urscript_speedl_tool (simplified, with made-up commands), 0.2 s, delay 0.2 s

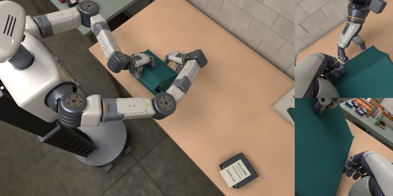R 55 1077 627, -20 98 0, -69 -14 71, 55, tips 15 12 124, 21 82 125, 4 82 125, -13 83 122, -27 85 110. L -75 976 554, 13 99 -1, -72 9 -69, 63, tips 15 -8 125, 21 -86 125, 4 -85 125, -13 -86 121, -27 -88 109. Camera 1933, -7 92 38, 100 7 0

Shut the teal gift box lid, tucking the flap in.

right: speedl(in_tool([0.000, 0.000, 0.000, 0.00, 0.00, 0.00]), a=5)
right: rq_move(108)
right: set_thumb([0.000, 0.000, 0.000])
right: set_index([0.000, 0.000, 0.000])
right: set_middle([0.000, 0.000, 0.000])
right: set_ring([0.000, 0.000, 0.000])
right: set_little([0.000, 0.000, 0.000])
left: speedl(in_tool([-0.006, -0.027, 0.025, 0.11, 0.01, 0.01]), a=5)
left: rq_move(136)
left: set_thumb([0.000, -0.010, -0.003])
left: set_index([0.000, 0.000, 0.000])
left: set_middle([0.000, 0.005, -0.001])
left: set_ring([0.000, 0.000, 0.000])
left: set_little([0.000, 0.000, 0.000])
